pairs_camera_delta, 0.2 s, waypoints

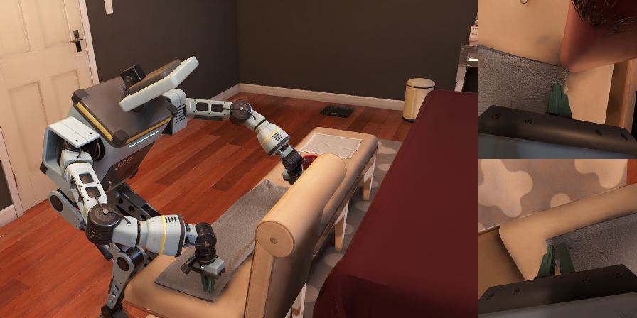R -101 434 1518, 4 90 42, -86 -19 48, 10. L 282 138 2123, 24 64 73, 88 16 -44, 0. Camera 1546, -4 -91 -42

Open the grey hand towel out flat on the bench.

R: position x=-41 y=-19 z=+15 rotation rx=+0.1 ry=-0.1 rz=+0.1 grip=+13 | L: position x=-35 y=-20 z=+15 rotation rx=-3.7 ry=-0.8 rz=+1.9 grip=+1
